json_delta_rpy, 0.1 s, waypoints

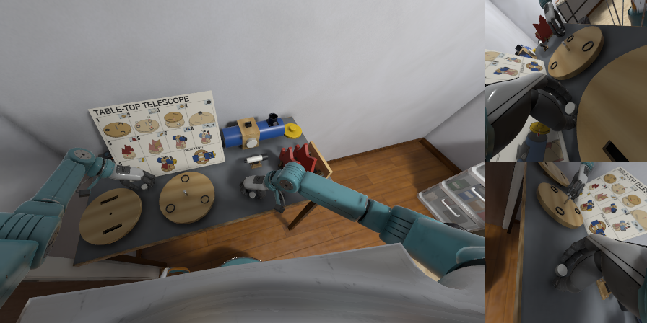R 395 -83 15, 0 0 -100, 53 85 0, 37, tips 15 21 124, 24 73 125, 6 73 125. L 487 349 15, 0 0 -100, -14 99 0, 37, tips 15 -21 124, 24 -72 125, 7 -73 125. Base. Camera 129 -9 654, 55 -7 -83, -13 -99 0

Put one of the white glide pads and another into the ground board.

{"right": {"position": {"x": -0.2, "y": -0.1, "z": -0.1}, "rotation": {"roll": 0.5, "pitch": 0.3, "yaw": -0.5}, "grip": 0.30, "thumb": {"thumb_x": 0.0, "thumb_y": 4.0, "thumb_z": 0.0}, "index": {"index_x": 0.0, "index_y": -4.0, "index_z": 0.0}, "middle": {"middle_x": 0.0, "middle_y": -4.0, "middle_z": 0.0}}, "left": {"position": {"x": 0.1, "y": -0.5, "z": -0.4}, "rotation": {"roll": -0.2, "pitch": 0.3, "yaw": -0.2}, "grip": 0.28, "thumb": {"thumb_x": 0.1, "thumb_y": -4.9, "thumb_z": 0.0}, "index": {"index_x": 0.0, "index_y": 5.0, "index_z": 0.0}, "middle": {"middle_x": 0.0, "middle_y": 5.0, "middle_z": 0.0}}, "base": {"forward": 0.1, "left": 0.0, "turn_left": 0.0}}
